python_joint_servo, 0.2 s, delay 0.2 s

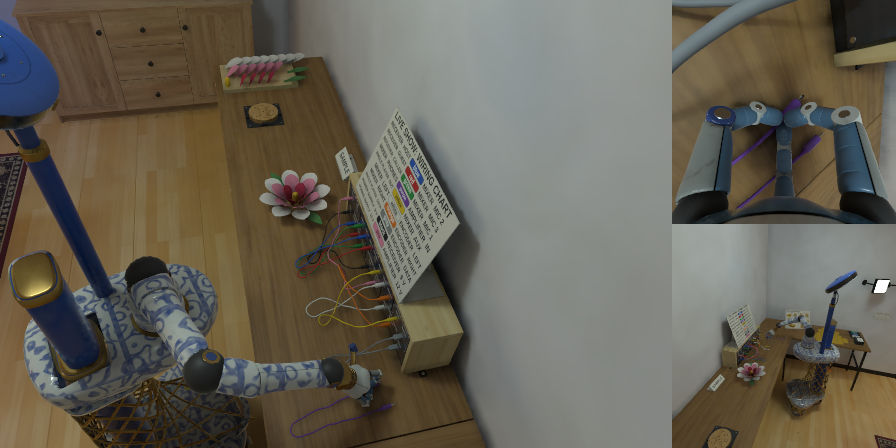R joints 90 82 62 85 106 -28 -129, 516 -436 10, 57 -6 -82, 34 -90 29, 4, tips 0 -11 133, 8 4 131, -9 6 133. Torso joints 589. Base. Camera 27 -902 1430, 38 56 -74, 86 -51 5
arm.servo_j([1.570, 1.438, 1.080, 1.478, 1.856, -0.497, -2.248])
arm.gripper.move(0.004)
arm.move_thumb(0.000, -0.011, 0.133)
arm.move_index(0.008, 0.004, 0.131)
arm.move_middle(-0.009, 0.006, 0.133)
torso.move(0.589)
base.move(0.000, 0.000, 0.000)

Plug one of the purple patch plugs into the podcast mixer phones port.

arm.servo_j([1.590, 1.381, 1.124, 1.510, 1.889, -0.541, -2.243])
arm.gripper.move(0.000)
arm.move_thumb(0.000, -0.006, 0.129)
arm.move_index(0.003, 0.002, 0.127)
arm.move_middle(-0.001, 0.001, 0.127)
